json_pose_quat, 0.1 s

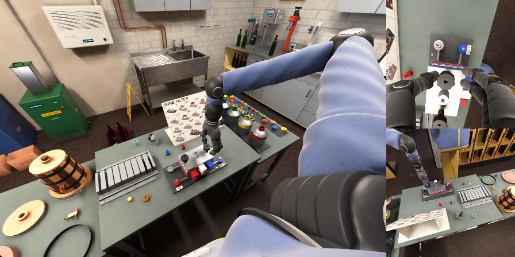R 540 -385 159, 0 0 -100, -100 -9 0, 49, tips 0 -37 177, 15 35 178, -15 34 178. Base. Camera 130 -48 774, 64 -36 -67, -49 -87 0
{"arm": {"position": [0.540, -0.385, 0.159], "rotation": [0.000, -0.738, 0.675, -0.002], "gripper": 0.049, "thumb": [0.000, -0.037, 0.177], "index": [0.015, 0.035, 0.178], "middle": [-0.015, 0.034, 0.178]}, "base": [0.000, 0.000, 0.000]}

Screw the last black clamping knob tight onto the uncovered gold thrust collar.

{"arm": {"position": [0.520, -0.405, 0.160], "rotation": [0.000, -0.784, 0.621, 0.001], "gripper": 0.048, "thumb": [0.000, -0.036, 0.177], "middle": [-0.015, 0.034, 0.177]}, "base": [0.000, 0.000, 0.001]}
